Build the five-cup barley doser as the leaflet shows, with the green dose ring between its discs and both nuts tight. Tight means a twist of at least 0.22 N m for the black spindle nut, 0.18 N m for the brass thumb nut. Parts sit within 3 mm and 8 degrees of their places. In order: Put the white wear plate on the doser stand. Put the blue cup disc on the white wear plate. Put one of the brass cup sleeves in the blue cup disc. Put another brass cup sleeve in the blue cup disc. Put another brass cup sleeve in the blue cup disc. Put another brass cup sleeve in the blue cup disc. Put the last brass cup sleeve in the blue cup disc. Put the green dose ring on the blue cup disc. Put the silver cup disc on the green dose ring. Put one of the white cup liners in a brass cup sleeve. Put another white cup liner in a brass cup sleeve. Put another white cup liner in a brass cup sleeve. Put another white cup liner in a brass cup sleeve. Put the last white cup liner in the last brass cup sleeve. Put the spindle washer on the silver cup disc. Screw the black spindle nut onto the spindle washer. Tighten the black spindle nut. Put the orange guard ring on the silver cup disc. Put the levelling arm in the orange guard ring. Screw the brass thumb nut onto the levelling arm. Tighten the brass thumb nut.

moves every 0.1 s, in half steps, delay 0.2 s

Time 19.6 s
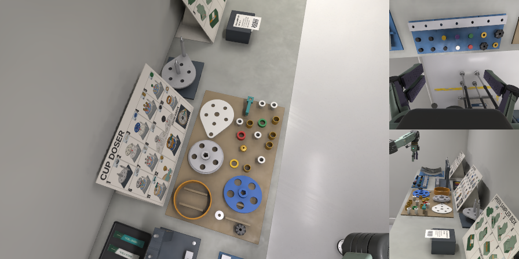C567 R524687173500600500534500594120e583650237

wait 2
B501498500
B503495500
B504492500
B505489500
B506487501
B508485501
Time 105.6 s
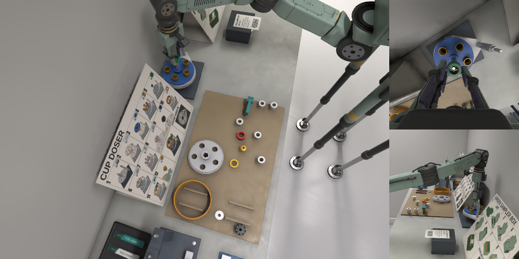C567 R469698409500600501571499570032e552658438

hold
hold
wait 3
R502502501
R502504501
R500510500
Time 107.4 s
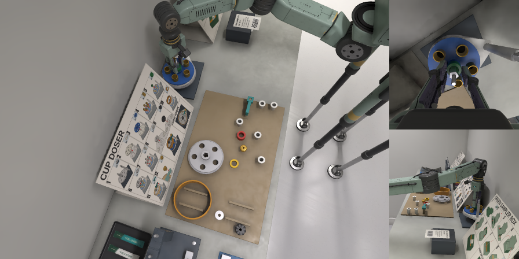C567 R469711408500600500571500570032e552665442

R500502500500500500510
R500502500500500500507
hold
hold
hold
hold
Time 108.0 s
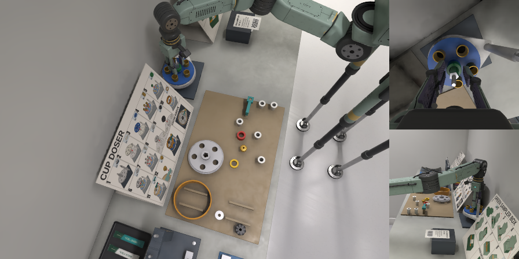C567 R469711409500600500571500570039e552665442

R500478500
R499454497e502472487
R503428485e500458476
R510412468e499454466
R518422437
R526442409500498500506
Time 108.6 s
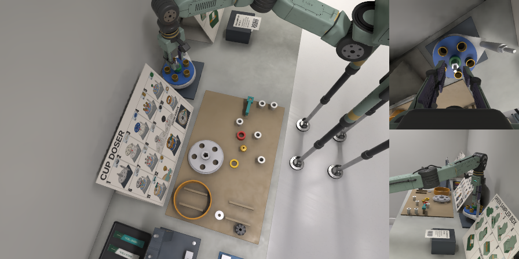C567 R470697405499600500571501570039e552657438

R531474390
R533498380e488494461
R535518377501498498500e488500458
R535528381e487504455
R535538381498498499500
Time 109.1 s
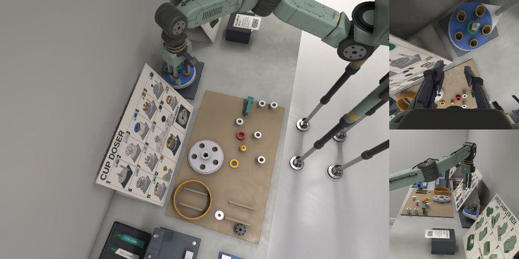C567 R478690379499600500570500571045e550654429

R534542383498498499500
R533548384
R533552384500498500500e487520438
R532556389500496500500e491520438
R532558392e492526434
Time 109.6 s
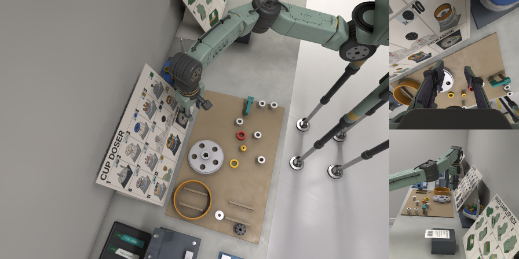C567 R488703344500600501569499572045e546659411

R528558398497498501500e492530434
R526554409e495526439
R517542436
R513530460
R505518482
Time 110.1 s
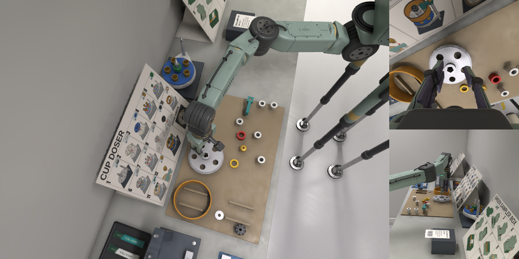C567 R495717319500600500568500574045e544665394

hold
hold
hold
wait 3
R500514500
R502530501
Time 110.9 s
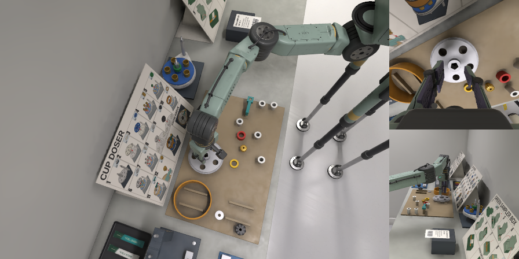C567 R496719317500600500568500574045e544667393

R501536503
R499530502
R500516500
hold
hold
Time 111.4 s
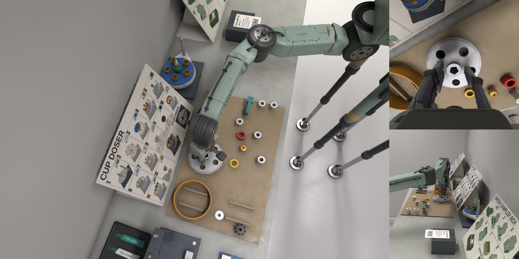C567 R496726317500600500568500574045e543671394

R500500500500500500480
hold
hold
hold
hold
hold
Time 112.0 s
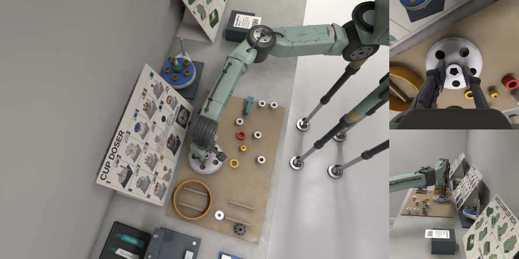C567 R496727317500600500568500574033e543671394

hold
hold
R500484500500500500490
R498462503
R494434515e505466503
R491414530e509452516
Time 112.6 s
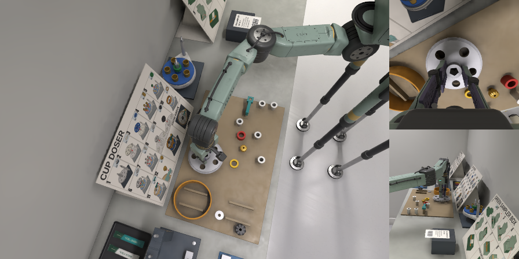C567 R496723318500600500568500574033e543669394

R486410553
R481414567500498500500
R478420579
R477424584501498498500
R475428590e512464542
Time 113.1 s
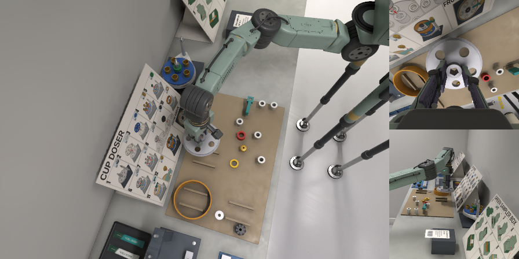C567 R491701332500600499567501574033e545658403

R473432593e515464542
R472440595500498500500e514472541
R470442598e514476536
R472448599502498501500e514476533
R471452604502498501500
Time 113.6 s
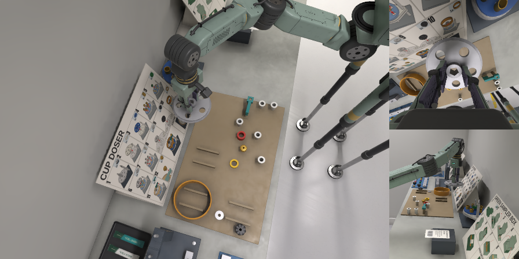C567 R484684357501600499566500575033e549650414

R470460605
R469466607500498500500
R469478610
R469490610502498501500
R470514601e505504528
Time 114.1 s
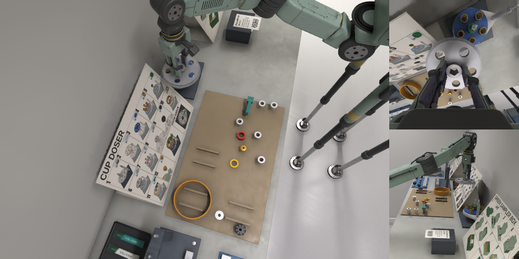C567 R476674386500600499564500577033e551647422

R473536593e503514536
R480562569e501528544
R487580547500498500500e501538552
R494584523e502540547
R499572509500500500500e501534537
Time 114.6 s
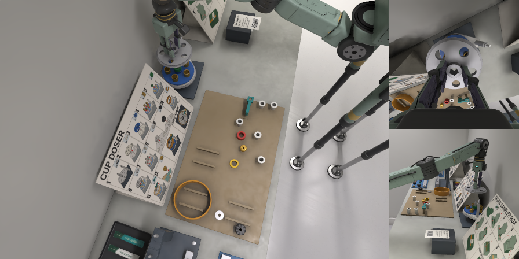C567 R470684407500600500564500577033e552651429

R501550498e501524523
R501534498e502518516
R500518500e501506506
Re502502501
R501496498
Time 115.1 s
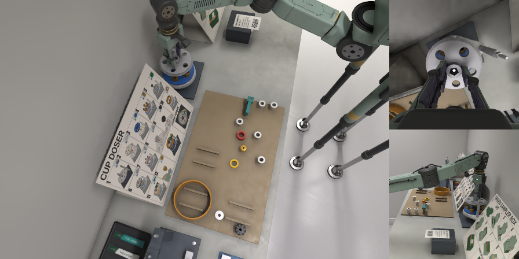C567 R469700409500600500563500577033e552659438

hold
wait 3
R500498500
R500502500
R500506500
R500510500
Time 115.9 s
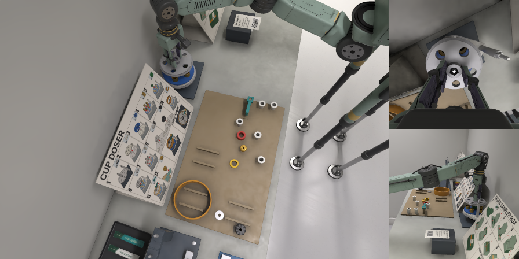C567 R469700408500600500563500577033e552660438

R502514501
R500520500
R500520500
R500514500
R500506500
